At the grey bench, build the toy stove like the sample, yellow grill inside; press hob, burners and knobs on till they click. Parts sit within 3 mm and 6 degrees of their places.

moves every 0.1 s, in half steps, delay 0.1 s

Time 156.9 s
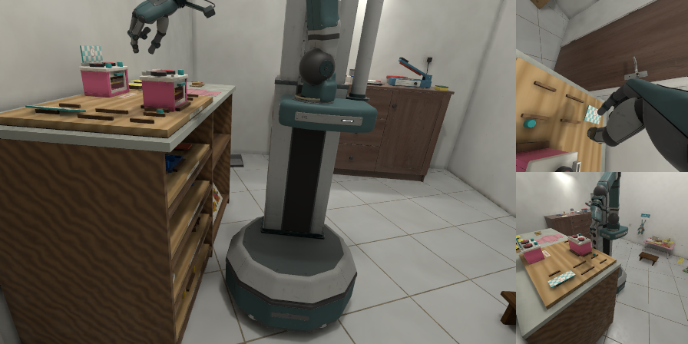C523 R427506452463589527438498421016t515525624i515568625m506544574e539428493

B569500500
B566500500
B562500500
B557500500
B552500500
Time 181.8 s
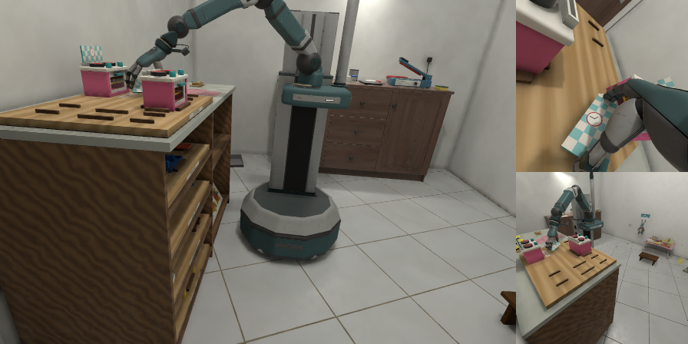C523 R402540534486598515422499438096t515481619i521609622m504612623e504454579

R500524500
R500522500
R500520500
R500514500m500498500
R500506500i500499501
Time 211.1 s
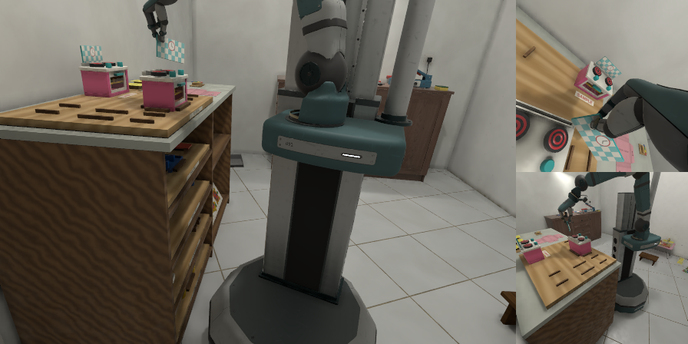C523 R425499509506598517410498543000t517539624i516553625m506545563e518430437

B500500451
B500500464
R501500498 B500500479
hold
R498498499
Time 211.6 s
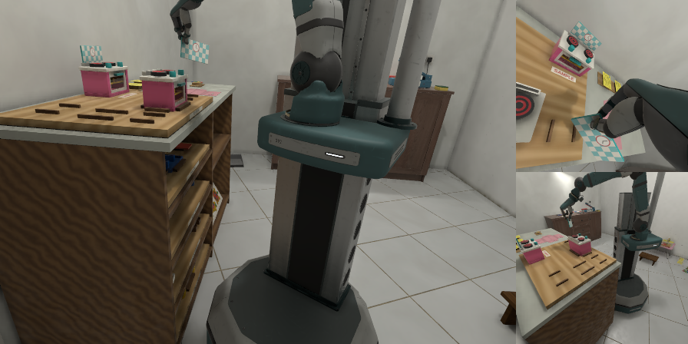C523 R438499527509598515418498557000t517539624i516553625m506545563e518430441

hold
hold
hold
R491496478502496501500t504527487
R482494454503490502500
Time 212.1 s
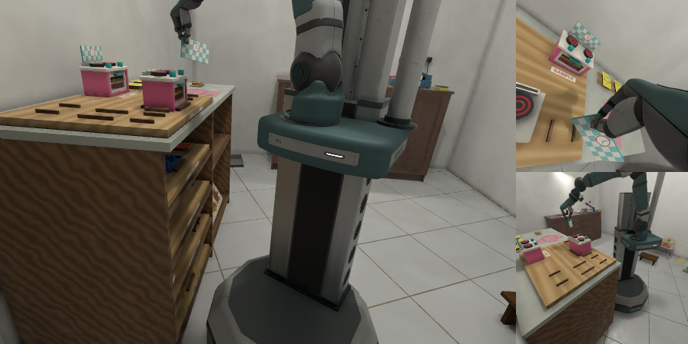C523 R438499527509598516418498557000t517539624i516553625m506545563e518430441

R472496427508482503500
R464500408509476504500
R457502396508474506500
R457504393508474506500
R459506397508474506500
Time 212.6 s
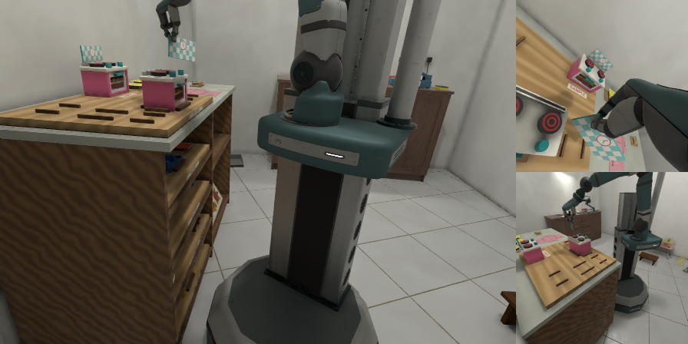C523 R430498508502597523410492542000t516539624i516553625m506545563e524428433

R462508404506476505500
R464510414504478505500
R469514427504482505500
R478520446504486505500
R485526464503490502500
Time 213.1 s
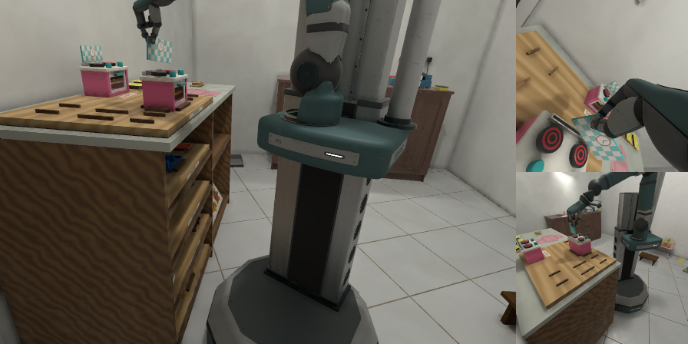C523 R421501485492596528403485521000t516539624i516553625m506545563e528427427

R491518478
R496506492
hold
hold
R498506496509488494500
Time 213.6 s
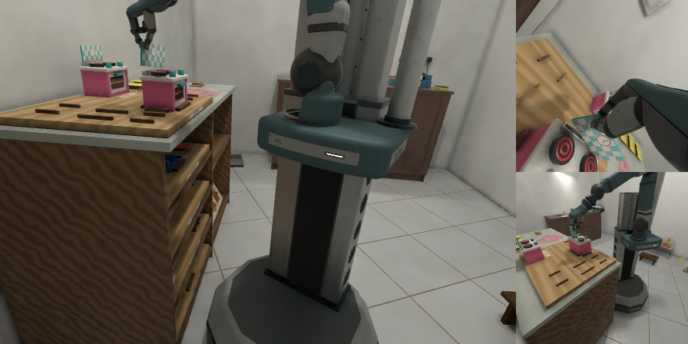C523 R419504480489595529403484517000t516539624i516553625m506545563e528427427

R498510493518476489500
R498512493521474485500
R499510494520476487500
R500506497513484492500
hold
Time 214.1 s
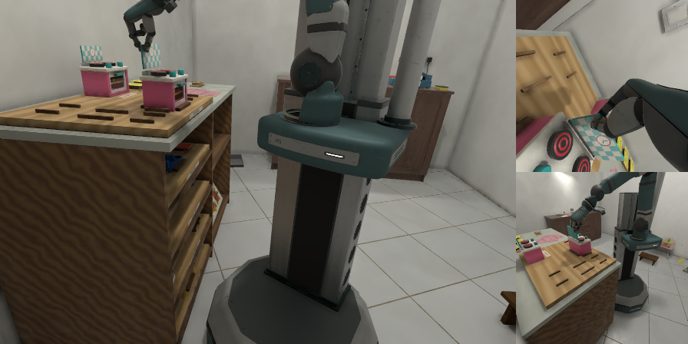C523 R419506480492591541400492497000t516539624i516553625m506545563e527427428

hold
R500502500
R502504501
R502506501
R502506501
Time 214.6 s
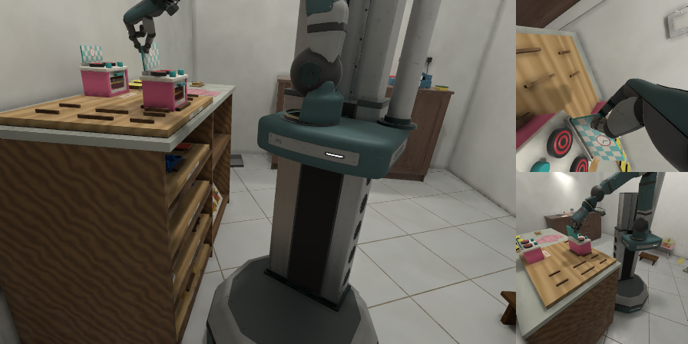C523 R419507479492590542400493495000t516539624i516553625m506545563e526427428

R500506500
R500506500
hold
hold
hold
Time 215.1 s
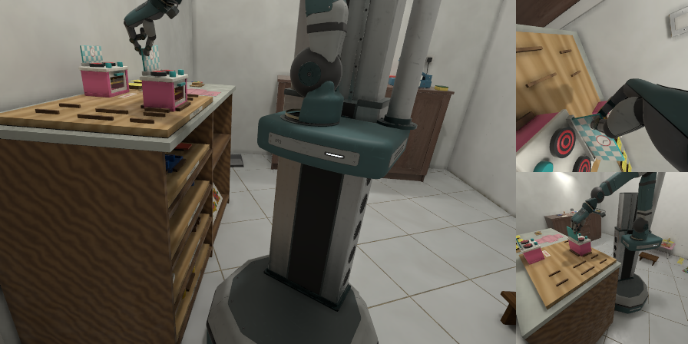C523 R419508480492590542400493495000t516539624i516553625m506545563e526427428

R500500497t503524489i504478489
R501502496t503522490i504479490
R501504496t503521491i504481491
R500506497t503520492
R500506500t503519492i504482492
R500506500i503483492
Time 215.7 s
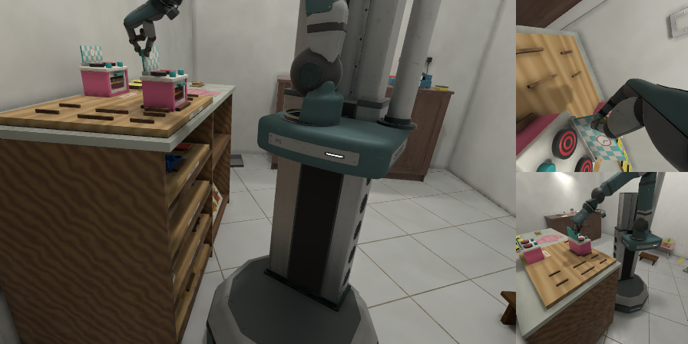C523 R419509479491590542400493495000t516539624i516553625m506545563e526427428

R502504501i503484493
Rt502518493
R503502500
hold
hold
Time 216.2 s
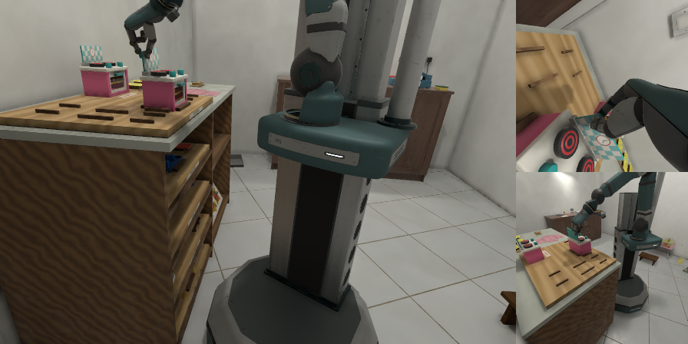C523 R419510479492590542400493495000t516539624i517553625m506545563e526427428

hold
Rt501509497i501492497
Rt501500500i500499500
Rt500498500i500502500
Rt500496500i500504500
Rt500495500i499507500m500500502
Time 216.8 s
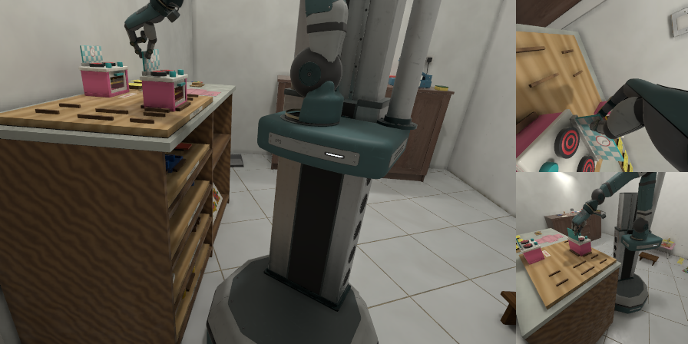C523 R419510479492590542400493495000t516537625i516554625m506545563e526427428

Rt500495500i499507500m500499505
Rt500498500i499504500m500499504
Rm500499506
R500490500m500500505
R500474500m500500505
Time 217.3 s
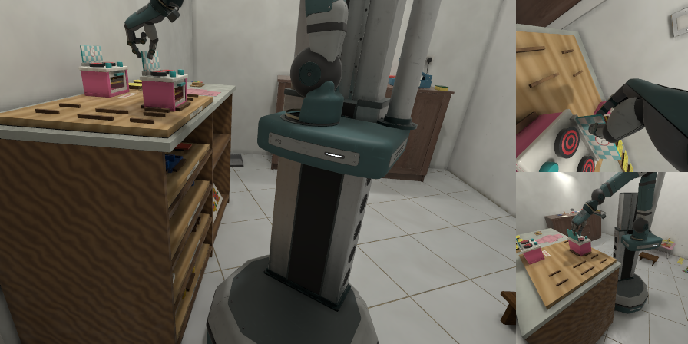C523 R419510479492590542400493495006t515532624i516561625m506543569e526427428

R508454496m500500502
R523440489m500500502
R539430481
R551428475
R551436475
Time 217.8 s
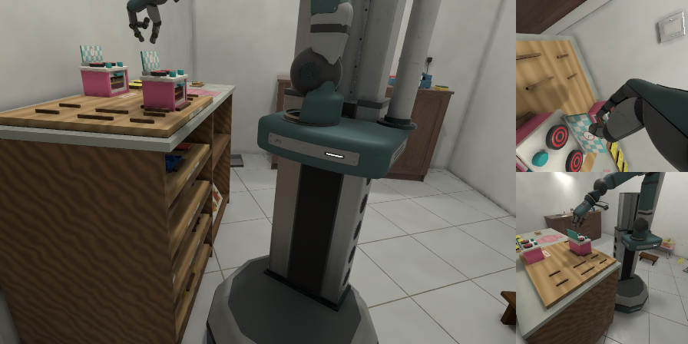C523 R424498477491590542400493495006t516532624i515561625m507543574e534427424

R542452481
R524470488
hold
R502498501
hold
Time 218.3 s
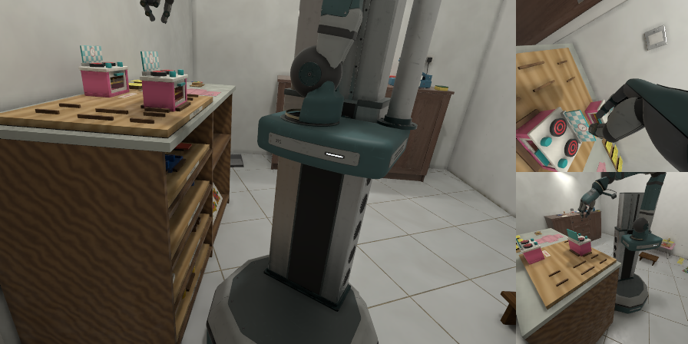C523 R433486472491590542400493494006t516532624i515561625m507543574e546428419

R500500500
hold
hold
hold
hold
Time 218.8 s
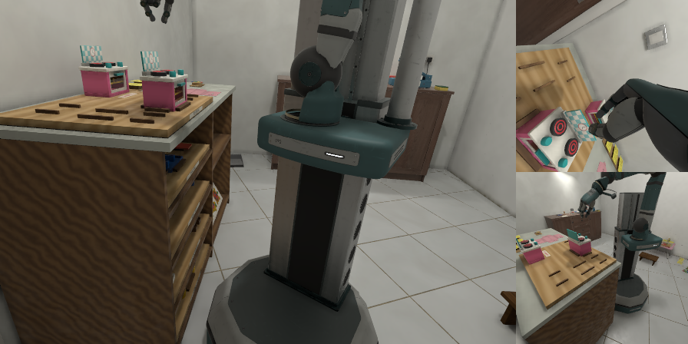C523 R433487472492590542400493495006t516532624i515561625m507543574e546428419

hold
hold
hold
hold
hold
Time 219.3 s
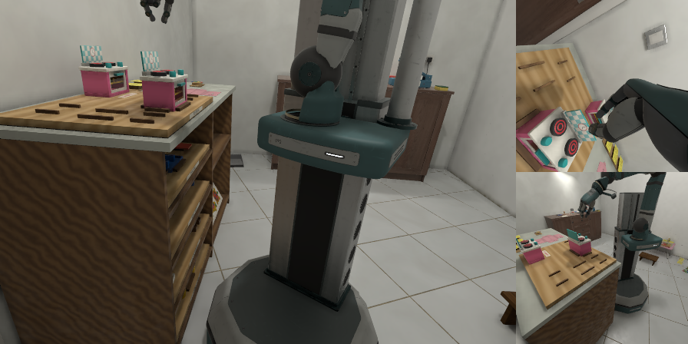C523 R433487472492590542400493495006t516532624i515561625m507543574e546428419

done
